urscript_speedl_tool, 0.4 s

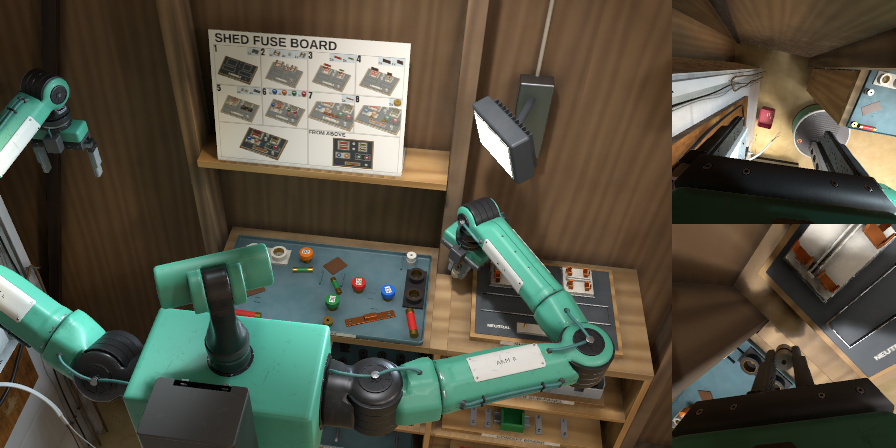R 268 1309 1199, -10 98 16, 68 19 -70, 22. L -606 1045 1276, 0 100 0, 99 0 -15, 110. Base. Camera 1387, -1 69 72, 100 2 0

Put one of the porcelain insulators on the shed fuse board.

speedl(in_tool([0.161, 0.128, -0.029, -0.12, -0.06, 0.05]), a=5) # right
rq_move(255) # right
speedl(in_tool([0.000, 0.000, 0.000, 0.00, 0.00, 0.00]), a=5) # left
rq_move(0) # left
set_base([0.000, 0.000, 0.000])
